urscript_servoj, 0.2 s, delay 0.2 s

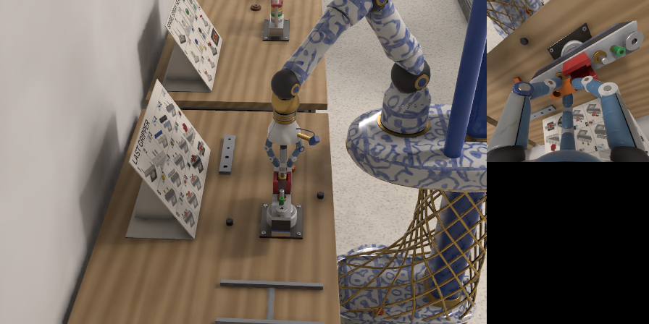R joints -30 26 12 99 -7 55 15, 422 296 1033, 1 0 -100, 87 50 1, 18, tips 0 -19 145, 14 8 144, -15 8 145. Torso joints 594. Base. Camera 408 1770 2142, 7 -80 -60, -100 -7 -2
servoj([-0.5256, 0.4593, 0.2119, 1.7338, -0.1254, 0.9542, 0.2672])
rq_move(222)
set_thumb([0.000, -0.019, 0.145])
set_index([0.014, 0.008, 0.144])
set_middle([-0.015, 0.008, 0.145])
set_torso([0.594])
set_base([0.000, 0.000, 0.0000])

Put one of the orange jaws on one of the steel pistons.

servoj([-0.5565, 0.4967, 0.1993, 1.6968, -0.1561, 0.9922, 0.3003])
rq_move(249)
set_thumb([0.000, -0.009, 0.140])
set_index([0.006, 0.002, 0.139])
set_middle([-0.004, 0.000, 0.139])
set_base([0.000, 0.000, -0.0002])
